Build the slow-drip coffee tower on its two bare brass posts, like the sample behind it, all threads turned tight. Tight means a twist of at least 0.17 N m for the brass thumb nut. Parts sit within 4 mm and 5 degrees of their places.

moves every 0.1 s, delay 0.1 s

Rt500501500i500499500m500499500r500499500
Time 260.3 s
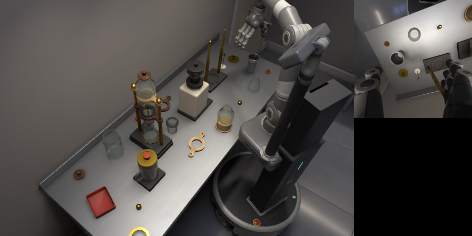C551 R608752603500600500415500447152t500408676i530590678m500590678r470590678e626683506

R500495499t500509500i500491500m500491500r500491500
R501488497t500512500i500488500m500488500r500488500
R503484487t500511499i500489499m500489499r500489499
R506484474t500508499i500490499m500490499r500490499
R508486465t500507500i500489500m500489500r500489500
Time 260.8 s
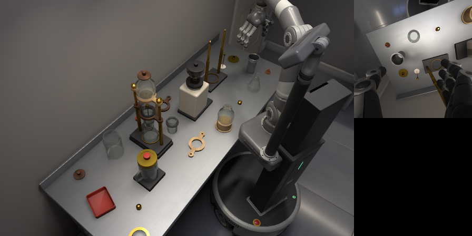C551 R609746597500600500415500447132t500421676i530576678m500576678r470576678e627682500

R508488464t500507500i500488500m500488500r500488500
R507492471t500507500i500488500m500488500r500488500
R504496481t500507500i500488500m500488500r500488500
R502499491t500508499i500488500m500488500r500488500
Rt500508499i500488500m500488500r500488500
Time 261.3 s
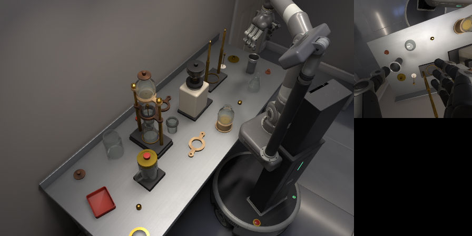C551 R612742584500600501415500447104t500430676i530558678m500558678r470558678e630680486

R500500500t500509499i500488500m500488500r500488500
Rt500510500i500490500m500490500r500490500
Rt500511500i500495500m500495500r500495500
Rt500511500i500496500m500496500r500496500 B500500501
Rt500511500i500498500m500498500r500498500 B498500507
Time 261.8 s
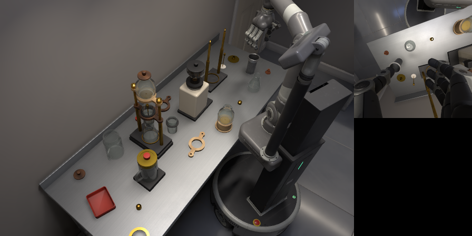C551 R612742583500600500415500447078t500444676i530545678m500545678r470545678e630680487

Rt500501500i500499500m500499500r500499500 B493500519
Rt500505500i500496500m500496500r500496500 B488500533
Ri500499500m500499500r500499500 B485499545
Rt500505500 B482499555
R499500500t500502500 B478499562
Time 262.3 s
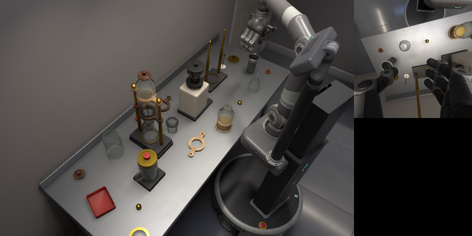C551 R601742573500600500423500436069t500451676i530543678m500543678r470543678e632680480

Rt500509499i500496499m500496499r500496499 B476499569
R500499499t500502500i500501500m500501500r500501500 B475498573
B475498573
B476498569
R501500500 B478498565
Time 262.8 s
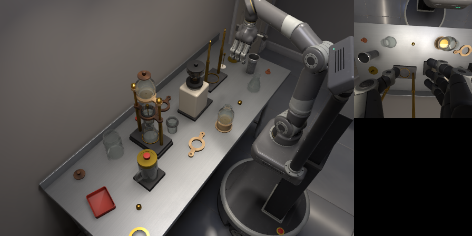C551 R583742548500600500444500417066t500454676i530543678m500543678r470543678e639680467

B480499558
B483499549
B486499539
R500500501 B491499527
B496500513
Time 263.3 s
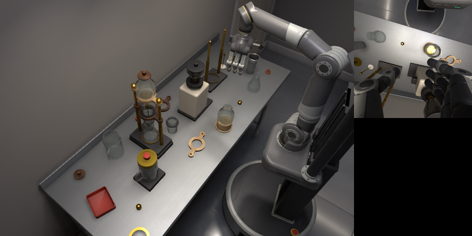C551 R576742530500600500459500409066t500454676i530544678m500544678r470544678e645680460

R500501502
hold
hold
R501501501
R506505506500501500500
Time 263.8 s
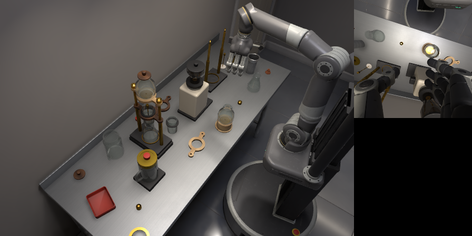C551 R575742530500600500460500408066t500454676i530544678m500544678r470544678e645680460

R513510513500503500500
R522517523500509500500
R529523530500517500500
R533527534499524501500
R534527534499528501500
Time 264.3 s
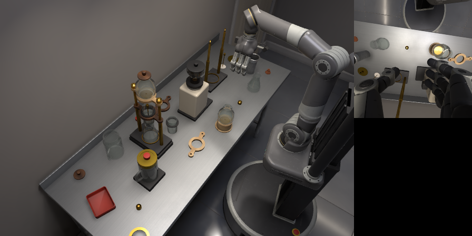C551 R588753544500600499438499421066t500454676i530544678m500544678r470544678e644681463

R533526533500529501500
R533526533500530501500
R533527534500530500500
R533528534500529500500
R532529533501529501500
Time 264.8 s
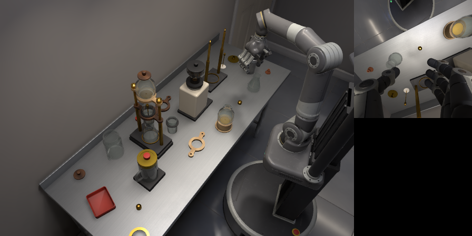C551 R607768563498600498405497468066t500454676i530544678m500544678r470544678e640682472

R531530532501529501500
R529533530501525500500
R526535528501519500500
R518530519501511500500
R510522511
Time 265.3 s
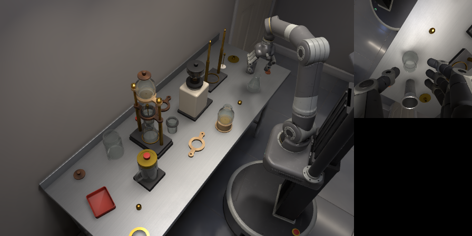C551 R622786578496600500400497509066t500454676i530544678m500544678r470544678e635685485

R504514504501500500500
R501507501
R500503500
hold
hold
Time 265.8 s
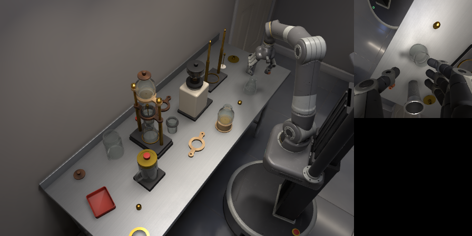C551 R623790579496600500400496509066t500454676i530544678m500544678r470544678e634686487

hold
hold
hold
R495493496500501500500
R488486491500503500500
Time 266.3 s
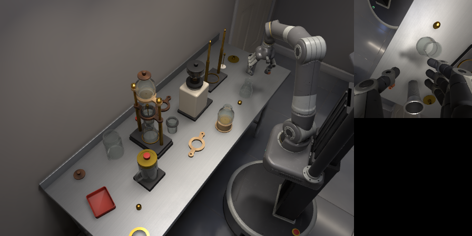C551 R622789579496600500401496510066t500454676i530544678m500544678r470544678e634685486

R478486483500506500500
R472492478500509500500
R477502482500507500500
R486510489500504500500
R494511495
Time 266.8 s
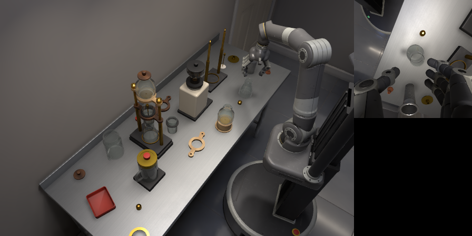C551 R611788570497600501402496522066t500454676i530544678m500544678r470544678e635683479

R498508498
hold
hold
hold
hold
hold
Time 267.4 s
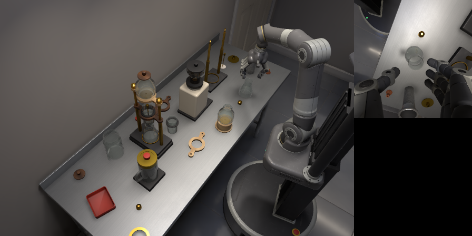C551 R610790570496600501402496522066t500454676i530544678m500544678r470544678e635684480

R496499496500501500500
R493499493
R493499493499500500500
R496499496
R498500498
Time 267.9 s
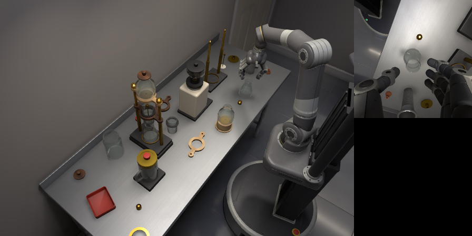C551 R608789567496600500403496522066t500454676i530544678m500544678r470544678e635683479

R499500499
hold
hold
hold
R500508500t500508500i500492500m500492500r500492500
R500517501501500500500t500512500i500488500m500488500r500488500
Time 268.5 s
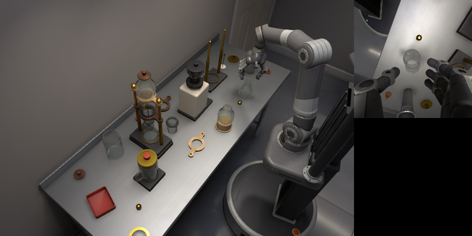C551 R607790567496600500403496522064t500455676i530543678m500543678r470543678e635683479

R500523501t500512500i500488500m500488500r500488500
R500524500t500512500i500488500m500488500r500488500
R500519499i500494500m500494500r500494500
R500512500t500503499i500500499m500498499r500500499
R500507500t500504498i500501499m500497498r500501499
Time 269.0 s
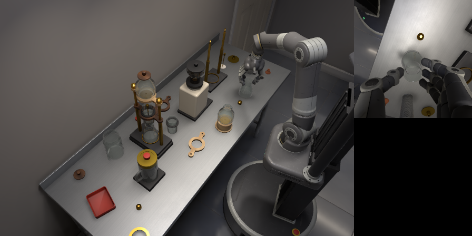C551 R607801567496600501403496522043t500466676i530528678m500533679r470528678e632685483

Rt500508498i500497499m500492498r500497499
Rt500509498
hold
Rt500509498i500498500m500490499r500498500
Rt500509498i500498500r500498500
Rt500510498m500489498
hold
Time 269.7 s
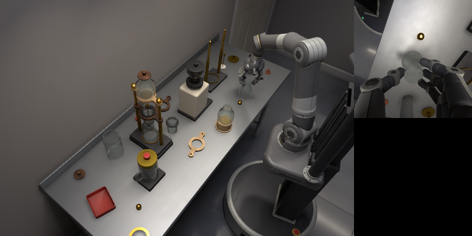C551 R607801567496600501403496522042t500468675i530524677m500534678r470524677e632685483

R500500500
R500493500t500510498i500499500m500488498r500499500
R499483501
R493468506t500510497i500498499m500486497r500498499
R486459513
R476460522
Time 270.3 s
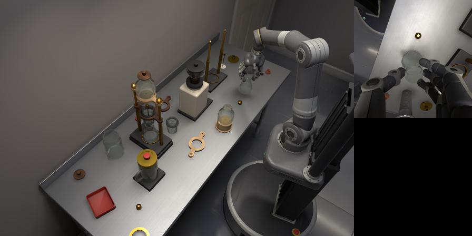C551 R604789570496600501403496522042t500470675i530523676m500535679r470523676e633684481

R468465529500499500500
R462470532m500484496
R458474532500499500500
R456476529
R454476525
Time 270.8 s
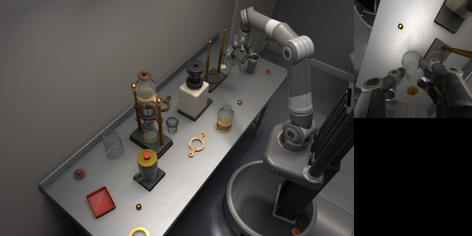C551 R583772587497600501402497521042t500470675i530522676m500535679r470522676e621691495

R454472520501499501500
R455468516
R459468512
R465473509
R474484507
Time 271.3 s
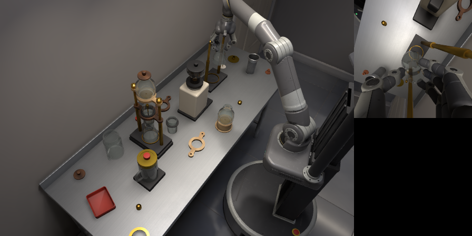C551 R560756595496600501402496520042t500470675i530522676m500535679r470522676e608704508

R484495505
R492501503
R498503501
hold
hold
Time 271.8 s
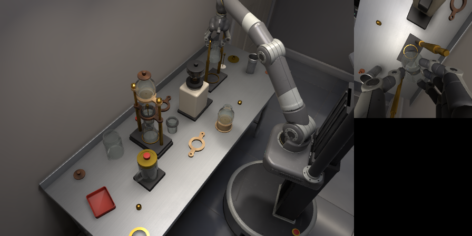C551 R555756596496600501402496520042t500470675i530522676m500535679r470522676e605707511

hold
R500500500
hold
hold
hold
R503501498500499501500
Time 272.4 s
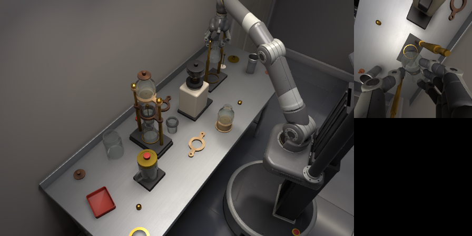C551 R555756596496600502402496520042t500470675i530522676m500535679r470522676e605707511

R506504496
R505509497
R501517499
R499528500499500500500
R500537500
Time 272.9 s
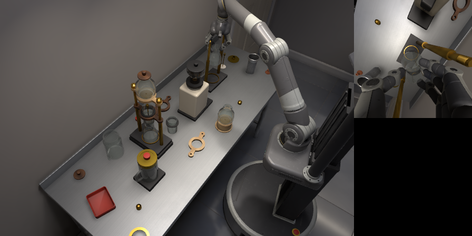C551 R556765595495600501402495519042t500470675i530522676m500535679r470522676e607704508

R500542501
R500543500
R500542500
R500540500
R500532500
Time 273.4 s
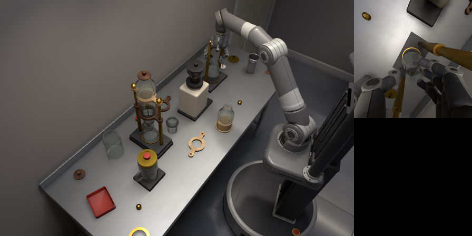C551 R556789596495600500402495519042t500470675i530522676m500535679r470522676e606706509

R500522499
R500513499
R500507500
R500503500
hold
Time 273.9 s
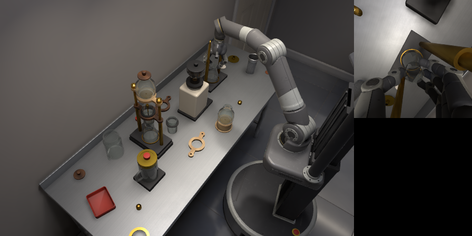C551 R556796596495600501402495519042t500469675i530522676m500534679r470522676e605706510

hold
R500500500
hold
hold
hold
R500500500
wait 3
R500501500t500506498m500489497
R501502500t500502500m500497500
Rt500499500i500501500m500501500r500501500
Rt500498500i500503500m500502500r500503500
R500502500t500496500i500504500m500503500r500504500
Rt500495500i500506500m500504500r500506500
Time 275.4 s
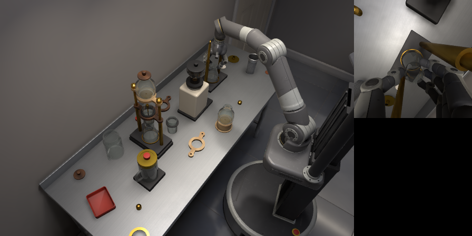C551 R556796596495600501402495519047t500467676i530525676m500537679r470525676e605706510

Rt500492500i500512501m500507499r500512501
Ri500512501m500503499r500512501
Ri500509501m500499499r500509501
R500498500i500505501m500497500r500505501
R500495500e501494499
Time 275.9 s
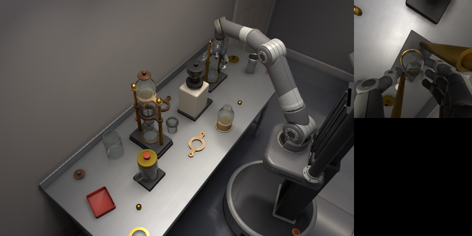C551 R556796596495600501402495519057t500460676i530537677m500540678r470537677e605706510

R500490500e500489500
R500485500e500484500
R500481500e500481500
R500477500e501478499
R500474500e501477499
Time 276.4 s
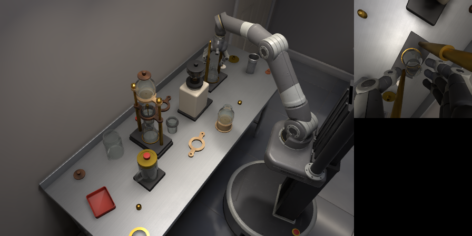C551 R556787595495600501402495519056t500459676i530538678m500539678r470538678e605697510

R500473500e501477499
R501477500e500478499
R501479500e500479499
R500480500e500480500
R499480500e500480500
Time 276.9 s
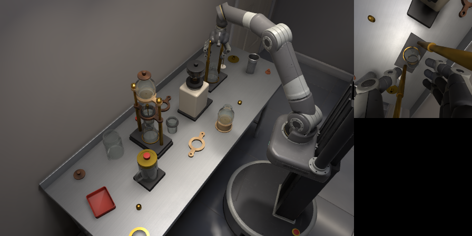C551 R556773596495600501402495519056t500459676i530538678m500539678r470538678e605685509

R500480500e500479500
R500479500e500478499
R500478500e500478499
R500479500e501478500
R500478500e501478500
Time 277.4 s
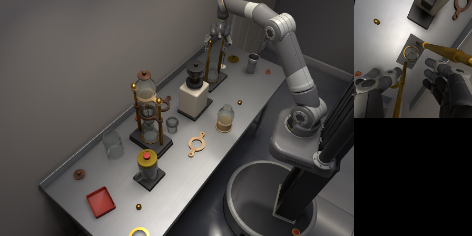C551 R556762596495600501402495519056t500459676i530538678m500539678r470538678e605673510

R500478500e500478499
R500478500e500478499
R500479500e500478499
R500478500e501478499
R500478499e501479499
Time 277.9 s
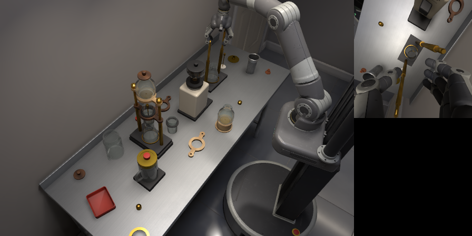C551 R556749596495600501402495519056t500459676i530538678m500539678r470538678e605661510

R500480500e500480499
R500481500e500480500
R500484500e500480500
R500487500e500482500
R500492500e500489500
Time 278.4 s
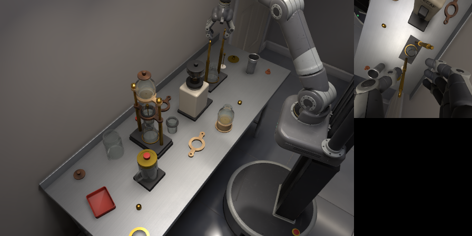C551 R556739595495600501402495519056t500459676i530538678m500539678r470538678e605650510

hold
hold
hold
hold
hold
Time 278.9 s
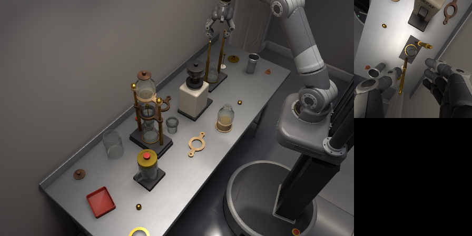C551 R556739595495600501402495519056t500459676i530538678m500539678r470538678e605649510

R499490499t500494500i500506500m500505500r500506500
R498479497t500486500i500514500m500513500r500514500
R492466489500499500500t500478500i500521500m500521500r500522500
R483460479500498500500t500477500i500523500m500523500r500523500
R473465467500497499500i500516500
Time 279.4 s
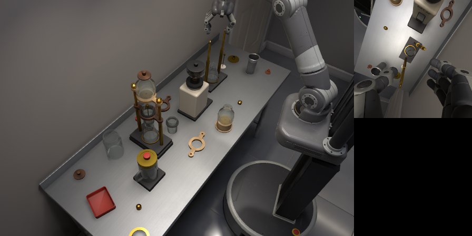C551 R552726591495600501402495518093t500441676i530558678m500558678r470558678e606645505

R467476457500496499500r500508500
R465486451500495499500
R466491448499495499500
R468494446499496499500
R470497445500496499500
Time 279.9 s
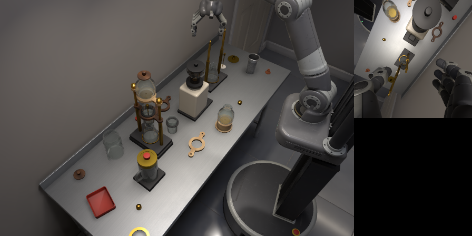C551 R534717564496600500401496510110t500433676i530566678m500566678r470566678e604639492

R471497445500495499500
R472497444499495499500
R472498444499496499500
R472499446500497499500
R474503451500498500500
